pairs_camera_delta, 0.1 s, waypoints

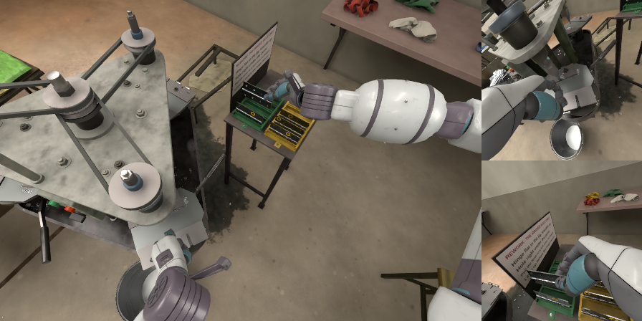R 103 -232 780, -64 7 77, 50 -71 49, 0, tips 22 48 152, 30 65 154, 6 65 153. L -164 278 609, 1 55 83, 67 61 -42, 0, tips 45 -96 117, 40 -136 149, 7 -50 80. Base. Camera 1461, 8 -47 -88

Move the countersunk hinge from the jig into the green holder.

R: position x=+12 y=-4 z=+39 rotation rx=+2.6 ry=+1.0 rz=+1.6 thumb thumb_x=+1 thumb_y=+17 thumb_z=-6 index index_x=-1 index_y=-11 index_z=-4 middle middle_x=+1 middle_y=-4 middle_z=-2 | L: position x=-1 y=+0 z=+0 rotation rx=+0.3 ry=+0.0 rz=-0.1 thumb thumb_x=+0 thumb_y=+1 thumb_z=+0 index index_x=-1 index_y=+0 index_z=+0 middle middle_x=+0 middle_y=+0 middle_z=+0 | base forward=+1 left=+0 turn_left=+0.0
